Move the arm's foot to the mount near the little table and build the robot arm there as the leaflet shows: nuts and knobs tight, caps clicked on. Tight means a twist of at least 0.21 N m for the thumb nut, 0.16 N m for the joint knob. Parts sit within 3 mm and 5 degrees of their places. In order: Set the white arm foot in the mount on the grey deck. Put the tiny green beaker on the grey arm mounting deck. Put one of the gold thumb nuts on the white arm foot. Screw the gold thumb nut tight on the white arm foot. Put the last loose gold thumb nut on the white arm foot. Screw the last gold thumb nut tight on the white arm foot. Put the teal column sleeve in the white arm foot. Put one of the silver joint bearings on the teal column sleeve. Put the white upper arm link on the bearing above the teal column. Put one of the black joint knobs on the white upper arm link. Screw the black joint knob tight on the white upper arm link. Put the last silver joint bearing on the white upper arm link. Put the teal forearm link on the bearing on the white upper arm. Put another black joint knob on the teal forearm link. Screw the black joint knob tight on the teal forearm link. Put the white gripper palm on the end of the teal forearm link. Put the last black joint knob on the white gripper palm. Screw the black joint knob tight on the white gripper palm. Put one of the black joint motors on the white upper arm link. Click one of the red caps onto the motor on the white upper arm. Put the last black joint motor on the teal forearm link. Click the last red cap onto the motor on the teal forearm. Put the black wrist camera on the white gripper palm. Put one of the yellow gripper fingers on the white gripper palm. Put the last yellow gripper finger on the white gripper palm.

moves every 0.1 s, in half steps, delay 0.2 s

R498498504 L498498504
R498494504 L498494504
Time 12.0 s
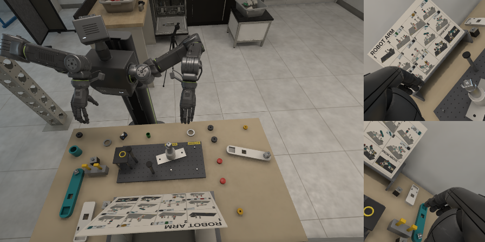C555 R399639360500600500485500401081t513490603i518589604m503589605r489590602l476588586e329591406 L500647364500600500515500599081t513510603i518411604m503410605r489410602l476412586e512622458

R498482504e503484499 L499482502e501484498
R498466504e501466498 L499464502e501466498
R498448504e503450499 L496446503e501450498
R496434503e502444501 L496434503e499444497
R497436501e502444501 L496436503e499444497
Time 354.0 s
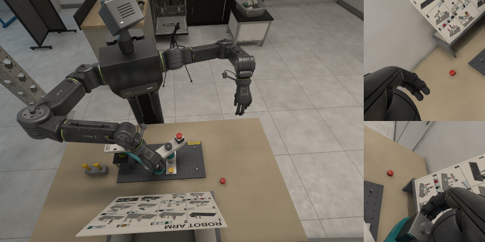C555 R469671314501600500585499447030t512517604i520559605m505559605r492536547l482535543e374614331 L562655374500600500496500600043t512489604i520433605m505433605r492466555l482468550e557635468

hold
hold
hold
R497500501t501512498i499494499m500494498 L492518480500502500500
Rt500499500i500499500m500499500 L486542458500506500500
R497498501i500501500m500501500 L482566436500510500500
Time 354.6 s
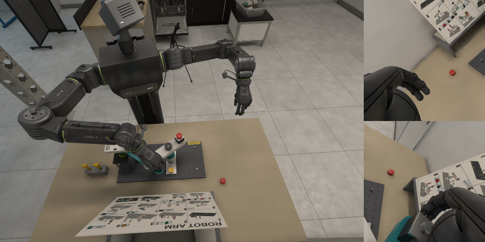C555 R469672314501600500585499447030t512517604i520559605m505559605r492536547l482535543e374615331 L562655374500600500496500600043t512489604i520433605m505433605r492466555l482468550e557634468

R497492501t500499500i500502500m500502500 L479580421500512500500
R496478503t500499500i500502500m500502500 L477588411497514501500
R490460502t500498500i500503500m500503500 L475592407497514501500
R470444502500504500500t500493500i500508500m500507500r500499503l500498502e474470511 L475594407497514501500
R445438500500506500500t500493500i500508500m500508500l500499502e449466518 L475596407498514499500e513468387
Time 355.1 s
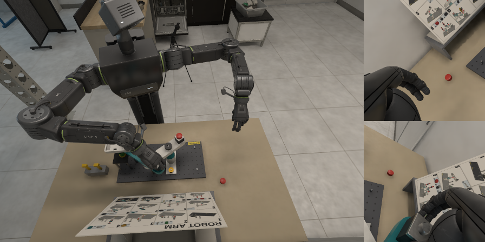C555 R469670314501600500585499447035t512514605i520562606m506562606r492536547l482535543e374615331 L558670359500600501504499600043t512489604i520433605m505433605r492466555l482468550e560629458

R413440501500510500500r500499506l501498504 L475596407498514499500
R386450501500514500500t500498500r500499504l500500503 L475594407498514499500
R368460500500516500500r500500503l500500502 L476594405498514499500
R360470498502516501500r500500502l500500501 L476596405496514498500
R358476499502516501500l500500501e384512565 L476596405496514498500
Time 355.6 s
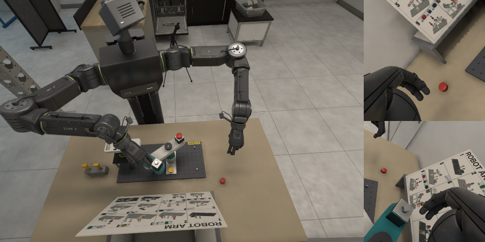C555 R454659313501600499581499442050t512508605i520570606m506570606r492534553l482534547e362609335 L554690339499600501515499599043t512489604i520433605m505433605r492466555l482468550e563623434

R358482499501516503500r500500502l500500501e389516572 L476594408496514498500
R357486501501516503500l500500501e394524580 L478586414498512499500
R357490501501518503500e400534585 L480576423498510499500
R357494501502518501500r500499501l501499502e409540590 L483564434497510501500
R357496501502518501500l501500501 L486550450496508500500
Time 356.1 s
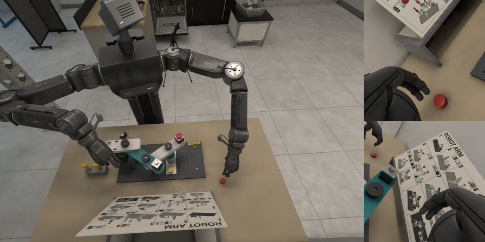C555 R425654312501600499574499433050t512508605i520570606m506570606r492534555l481534548e336612349 L550710319500600501525499597043t512489604i520433605m505433605r492466555l482468550e558631409

R357498501502516501500l501500501 L492534468
R357498501501516503500
R357500501501516503500
R358502499501518503500
R360504498501518503500 L499498502
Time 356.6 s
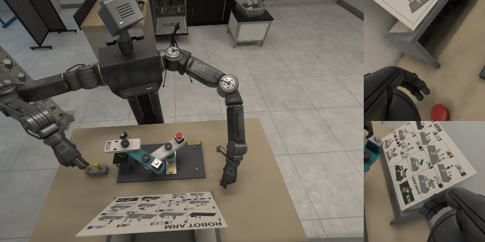C555 R395654312501600499565499424050t512508605i520570606m506570606r492534556l482533550e319622369 L548719311499600500529500596043t512489604i520433605m505433605r492466555l482468550e551641398

R367504499501516503500
R380504500501514503500e486538560
R400504501501512503500e489528546
R434502501e496518525
hold
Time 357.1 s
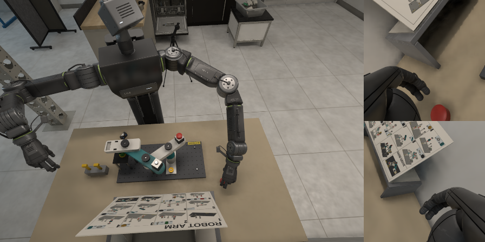C555 R367654311501600499556499417050t512508605i520570606m506570606r492534556l482533550e311631387 L548718310500600500529500596043t512489604i520433605m505433605r492466555l482468550e551641398

hold
hold
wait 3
R503500504
hold
hold
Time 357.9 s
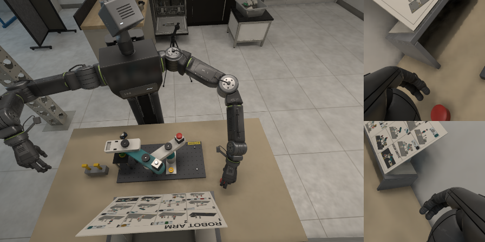C555 R361655311500600500554500416050t512508605i520570606m506570606r492534556l482533550e311634390 L548718310500600500529500596043t512489604i520433605m505433605r492466555l482468550e551641398

hold
L501516503
R501498503 L503532504
L503542504501500498500
L501540503
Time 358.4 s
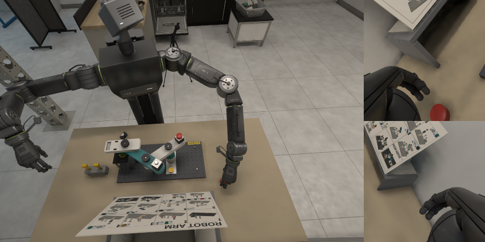C555 R361655311500600500554500416050t512508605i520570606m506570606r492534556l482533550e311634390 L548720311500600500529500596043t512489604i520433605m505433605r492466555l482468550e551642398

L499526502
L501512503500500500500
hold
hold
hold
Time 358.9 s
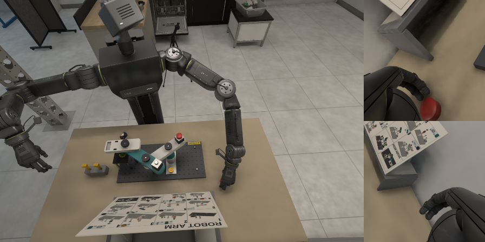C555 R361655311500600500554500416050t512508605i520570606m506570606r492534556l482533550e311634390 L548726311500600500529500596043t512489604i520433605m505433605r492466555l482468550e549647397

Lt500497500i500503500m501502500
Lt500492500i500508500m501508500
Lt500488500i500512500m500511500
L499498502t501497500i499501500m500501500
Lt501489498i499504499m500504499r500500499l501499498
Lt502480495i498509498m500508497r500500497
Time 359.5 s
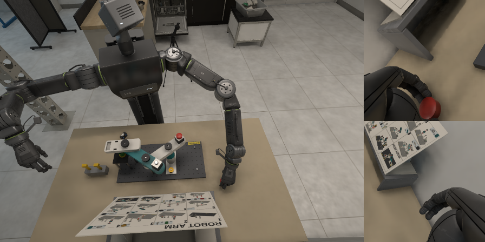C555 R361655311500600500554500416050t512508605i520570606m506570606r492534556l482533550e311634390 L548726311500600500529500596026t512481604i520442605m505442605r492466555l482468550e549647397

Lt502475492i499514497m499513496
Lm499511496l500500498
Lt502476492i498515496m499512496r500500498l500500498
Lt503476491m500512496r500500498
Lr499500498l500500498
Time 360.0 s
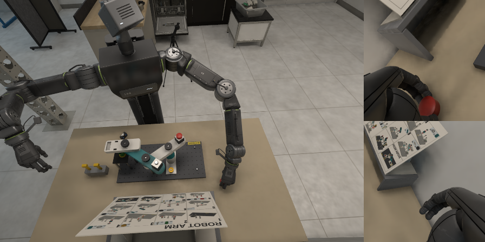C555 R361655311500600500554500416050t512508605i520570606m506570606r492534556l482533550e311634390 L548726311500600500529500596022t513477604i521442605m505443604r492466552l482467548e549647397

Lr499500498
hold
L496490503t502476491r500499498l500499498e499486497
L492472502
L478450502500502500500
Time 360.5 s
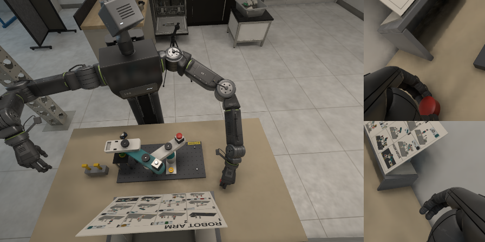C555 R361655311500600500554500416050t512508605i520570606m506570606r492534556l482533550e311634390 L548726311500600500529500596022t513477604i520442605m505443605r491466549l482467545e549647397

L458432503
L435418506500504500500m500511496r500499499l500499499
L417410508500506500500
Re499498497 L405404508500506500500e504414497
L400402510502508501500e499422497
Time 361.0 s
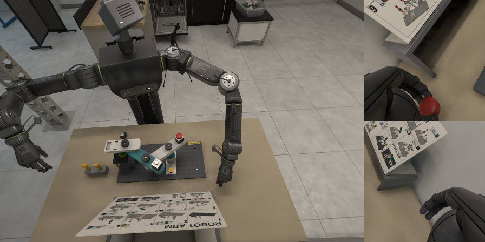C555 R361655311500600500554500416050t512508605i520570606m506570606r492534556l482533550e311633390 L540714311500600500531500595022t513477604i520442605m505443605r492465548l482465543e551637398

Re502506496 L395402510e494430494
L393404509502508501500
L392404508
L392406508499508502500
L391408510499508502500
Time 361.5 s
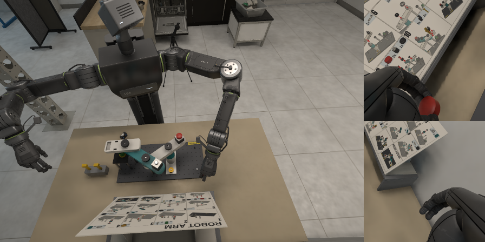C555 R361655311500600500554500416050t512508605i520570606m506570606r492534556l482533550e311634390 L519694312501600500535500594022t513477604i520442605m505443605r492464547l481465543e552621397

L391410510502508501500e469442477
L389410509502508501500e461442470
L389412509502508501500e457442470
L389416509500508500500t501476491e453448468
L389422509500508500500e450452467
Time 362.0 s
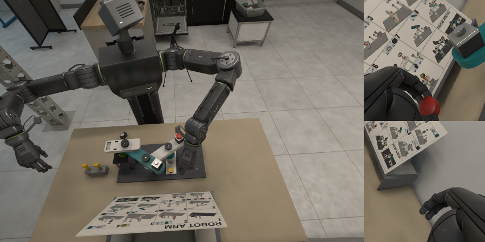C555 R361655311500600500554500416050t512508605i520570606m506570606r492534556l482533550e311634390 L496675313500600500540500592022t513477604i520442605m505443605r492464547l481465543e546609393

L395434510e449458468
L402448509499506502500e451466469
L424474507e458478473
L452504506499504502500
L478520504
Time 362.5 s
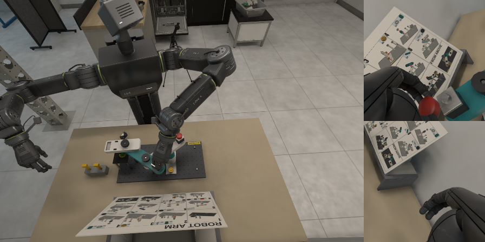C555 R361655311500600500554500416050t512508605i520570606m506570606r492534556l482533550e311634390 L473661313500600500545500590022t512477604i520442605m505443605r492464547l481465543e536598386

L493518505
R503498504
hold
L501500503
hold
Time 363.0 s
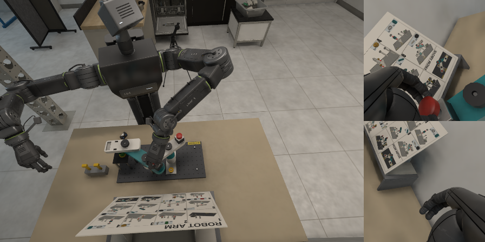C555 R361655311500600500554500416050t512508605i520570606m506570606r492534556l482533550e311634390 L469663314500600500546500589022t512477604i520442605m505443605r492464547l481465543e533598383

hold
hold
L504498502
L505498503
hold
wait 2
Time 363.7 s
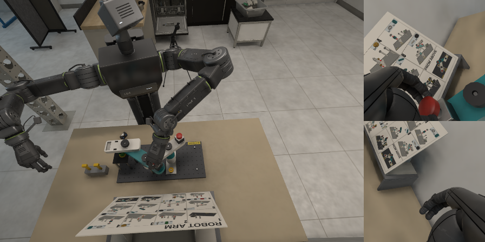C555 R361655311500600500554500416050t512508605i520570606m506570606r492534556l482533550e311634390 L469663314500600500546500589022t512477604i520442605m505443605r492464547l481465543e533598384

hold
L502502505500500504500
L503506506499500506500
L503510506499500506500
L502512505
L501514503
L501514503
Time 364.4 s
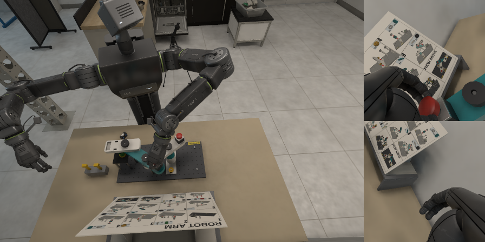C555 R361655311500600500554500416050t512508605i520570606m506570606r492534556l482533550e311634390 L469664314497600500546502589022t512477604i520442605m505443605r492464547l481465543e534599384

L501514503
L501512503
L501508503
hold
hold
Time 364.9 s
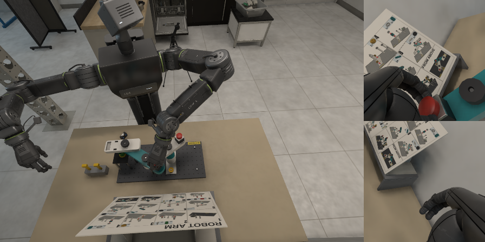C555 R361655311500600500554500416050t512508605i520570606m506570606r492534556l482533550e311634390 L469667314497600499546502589022t512477604i520442605m505443605r492464547l481465543e534601383

hold
R514500516500486500500t500496500i500504500m500504500 Lt501488496i499507498m500506498
R523500533500470500500 L503500504t501500500i500500501m500501500
R533500545500458500500 L503498504t500501500i500499500m500499500
R536502547500452500500 L503494504t500501500i500498500m500498500
R537502545501452498500 L504480505t500501500i500498499m500498500
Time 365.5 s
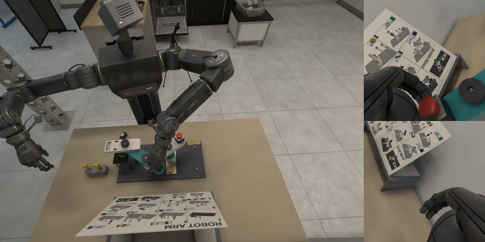C555 R363655313500600500560500420056t512505605i520573606m506573606r492534556l482533550e311634391 L469667314497600499546502589023t512478604i520442605m505443605r492464547l481465543e534601383

R537502545501452498500 L511464508t500502500i500497500m500497500
R538502543501452498500 L532456521t500509500i500492500m500491500r500500502l500502502
R540502544500452500500 L556456539500498500500r500501503l500501502e543480555
R541502542500452500500 L584462556500496500500i500496500m501495500r500502504l501502505e562488576
R542500540500452500500 L603470566500494500500r500501505l501500503e573498593
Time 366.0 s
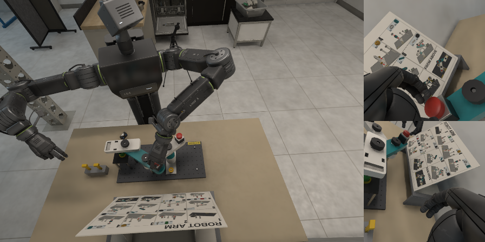C555 R370656322500600500583500445058t512504605i520574606m506574606r492534556l482533550e310635392 L471663315497600499546502589032t512482604i520437606m505438605r492464548l481465543e536600386

R541500538502452501500 L613478573500492500500e575510606
R542502536502452501500 L616482575503490499500r500500503l500500501e573520614
R543502534501452498500 L618488576503488499500l500500501e568530620
R541502533501452498500 L620490577503486499500r500500502l500500501e558538621
R542502531501452498500 L619492579501484498500l500500501e550546624
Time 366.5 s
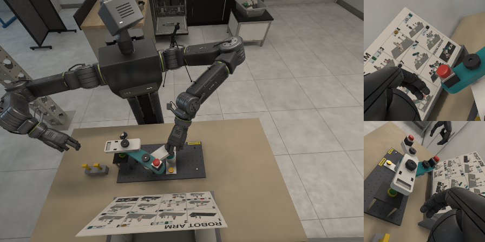C555 R378656330499600500597501477058t512504605i520574606m506574606r492534556l482533550e311633388 L491657328497600498541503591043t512489604i520433606m505432605r492466554l482466548e551599406

R542502531500452500500 L619492579501482498500l500500501e541556624
R543504530500452500500 L619494579502480496500e531564621
R544504528500452500500 L620496577504480497500e521570618
R545502526500452500500 L619498579504478497500
R546502524500452500500 L618498576504476497500
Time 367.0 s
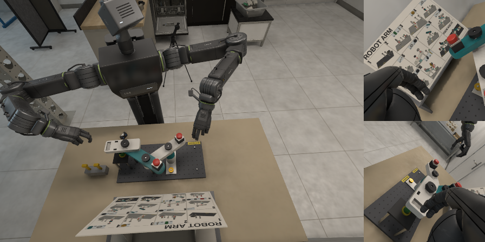C555 R387657336500600500599500512058t512504605i520574606m506574606r492534556l482533550e313629381 L516655344497600498530503595043t512489604i520433606m506432605r492466556l482467549e561610433

R544502523500452500500 L619500579504474497500
R545502522500452500500 L620500577502474496500
R545504522503452499500 L614500574504474497500
R546504520501452498500e538464441 L609500572504474497500
R547504518500452500500 L597502565504474497500
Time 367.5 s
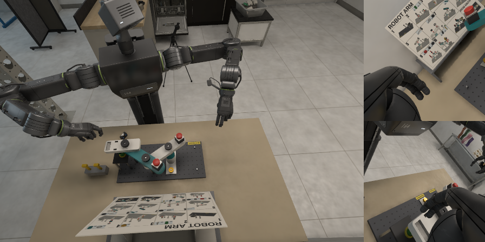C555 R398658342500600499587501549058t512504605i520574606m506574606r492534556l482533550e319622367 L543655362499600499512502599043t512489604i520433606m506432605r492466556l482466549e560631458

R548502516500454500500 L584502556502478496500e482526542
R548502516500454500500 L555502538501484498500
R547502514501452498500
R548502512501452498500 L509498509
R549504510501452498500
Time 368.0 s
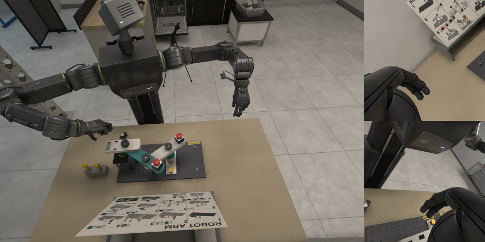C555 R408659345499600500565500576058t512504605i520574606m506574606r492534556l482533550e330615354 L561655374499600499496501600043t512489604i520433606m506432605r492466556l482466549e557637467

R551504511500452500500e575466445
R552504509500452500500e581452450 L499500502
R553502508498454499500e584448456
R551502507498454499500e588448463
R552502505498452499500e593456466
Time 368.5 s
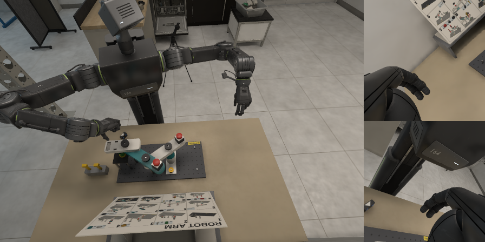C555 R418660347499600501537500593058t512504605i520574606m506574606r492534556l482533550e342610345 L561655374500600500496500600043t512489604i520433606m506432605r492466556l482466549e557637467

R553502503500452500500e595456471
R554502501500452500500e603448480
R554502501500454500500e610436493
R555502500498454499500e619426507
R550502499499456497500e618426517
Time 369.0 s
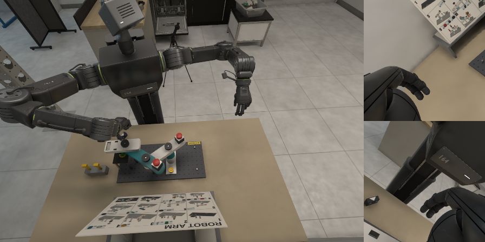C555 R430660348499600500503500600058t512504605i520574606m506574606r492534556l482533550e362599338 L561655374500600500496500600043t512489604i520433606m506432605r492466556l482466549e557637467

R535502498498468499500e588446517
R516500500
hold
hold
hold
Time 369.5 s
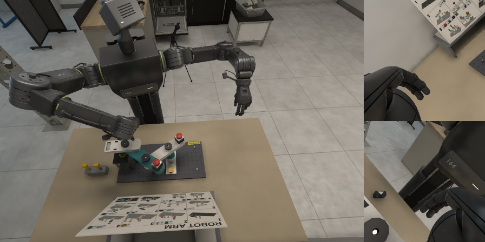C555 R439661347499600500476500597058t512504605i520574606m506574606r492534556l482533550e383587340 L562655374500600500496500600043t512489604i520433606m506432605r492466556l482466549e557637467

hold
hold
hold
L495496502
hold
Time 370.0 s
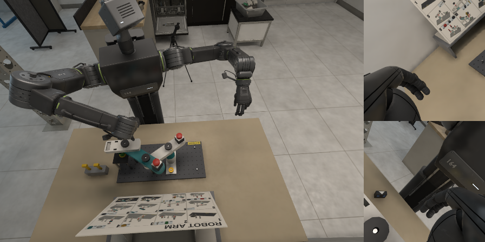C555 R439661347499600500475500597058t512504605i520574606m506574606r492534556l482533550e383587341 L561655374500600500496500600043t512489604i520433606m506432605r492466556l482466549e557637467

hold
hold
hold
B500501497
B499503490
B497506478
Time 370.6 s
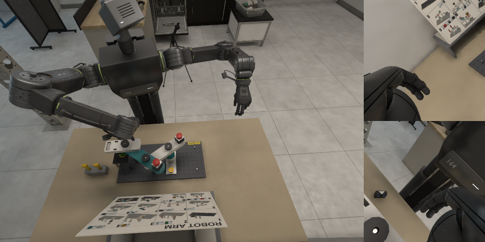C555 R439661347499600500475500597058t512504605i520574606m506574606r492534556l482533550e383587340 L561655374500600500496500600043t512489604i520433606m506432605r492466556l482466549e557637467

B495509467
B494511456
B493514447
B492516439
B491518432
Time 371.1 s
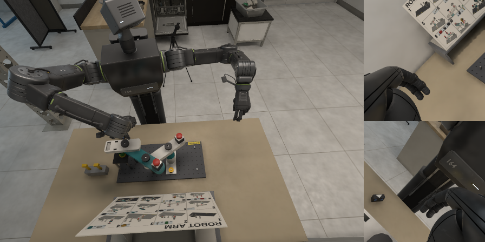C555 R434661350499600500485500599058t512504605i520574606m506574606r492534556l482533550e377587348 L557655364500600500505500600043t512489604i520433606m506432605r492466556l482466549e562637457

B490520427
B490521424
B490521423
B491520423
B491520425
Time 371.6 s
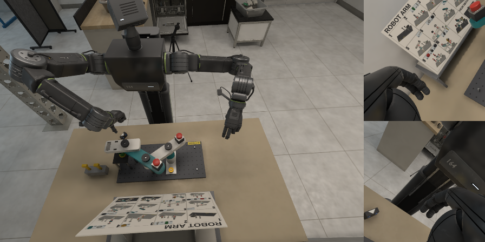C555 R419661359499600500511500599058t512504605i520574606m506574606r492534556l482533550e364587373 L543655341500600500531500595043t512489604i520433606m506432605r492466556l482466549e571637430

B491519429
B491518435
B492516442
B494513450
B495510460
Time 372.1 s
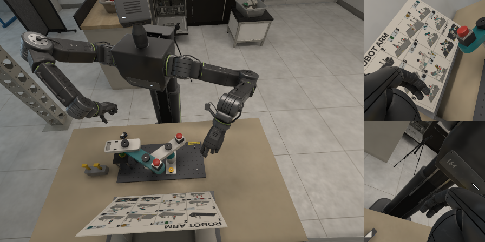C555 R407661373499600500538500593058t512504605i520574606m506574606r492534556l482533550e358587401 L521655322500600500556500583043t512489604i520433606m506432605r492466556l482466549e573637399

B496508471
B497505482
hold
hold
L498498504
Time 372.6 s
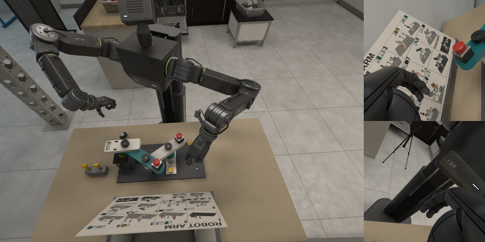C555 R403661381499600500550500586058t512504605i520574606m506574606r492534556l482533550e358587415 L508655314500600500567500574043t512489604i520433606m506432605r492466556l482466549e570637384

hold
hold
hold
R500528504
R498558504
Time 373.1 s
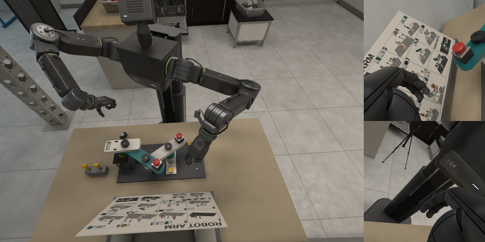C555 R403661381499600500550500586058t512504605i520574606m506574606r492534556l482533550e358587415 L508655315500600500567500574043t512489604i520433606m506432605r492466556l482466549e570637384

R498590504
R498610504
R498622504e480588465
R498626504498500499500e479600466
R499628506e487596468
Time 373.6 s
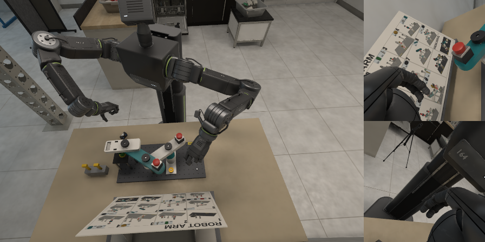C555 R403674381499600501550500586058t512504605i520574606m506574606r492534556l482533550e356594411 L508655315500600500567500574043t512489604i520433606m506432605r492466556l482466549e570637384

R499626506e492598473
R499616506e496594478
R500604504e500582482
R498586504e507566483
R500568504e506548489
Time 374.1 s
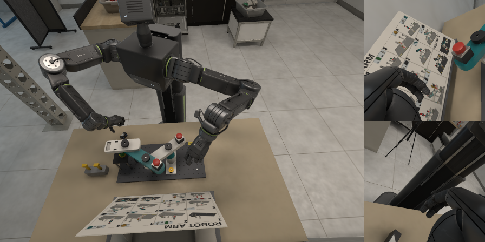C555 R402700381500600501550500586058t512504605i520574606m506574606r492534556l482533550e354615404 L508655315500600500567500574043t512489604i520433606m506432605r492466556l482466549e570637384

R500544504e507532490
R498522504498500499500
hold
R499500502
hold
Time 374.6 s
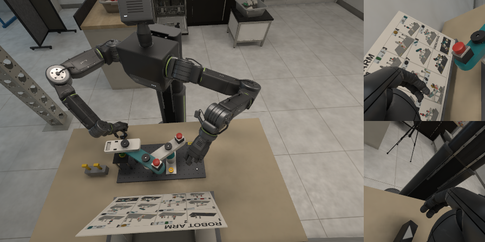C555 R402714381500600500550500586058t512504605i520574606m506574606r492534556l482533550e355624402 L508655315500600500567500574043t512489604i520433606m506432605r492466556l482466549e570637384

hold
hold
hold
R498498504
R496498503
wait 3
R500518504500498500500e498524499
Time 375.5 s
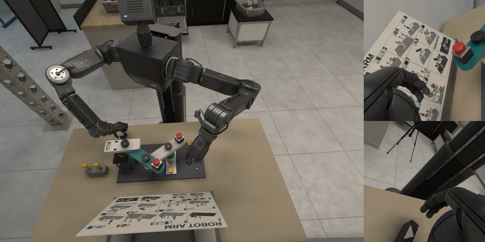C555 R402714381500600500550500586058t512504605i520574606m506574606r492534556l482533550e354624402 L508655315500600500567500574043t512489604i520433606m506432605r492466556l482466549e570637384

R500536504e500542500
R498546504e504546497
R499544502e506540497
R499530502
hold
hold
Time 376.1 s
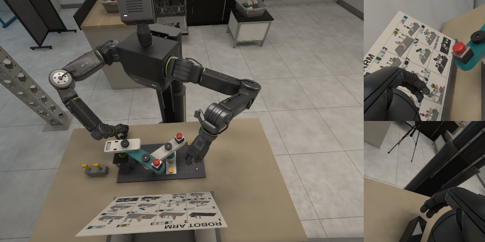C555 R402721381500600500550500587058t512504605i520574606m506574606r492534556l482533550e355631402 L508655315500600500567500574043t512489604i520433606m506432605r492466556l482466549e570636384

hold
hold
Rt500505500i500495500m500494500
Rt500510500i500490500m500489500
Rt500511500i500489500m500489500
Rt500509500i500496500m500494500
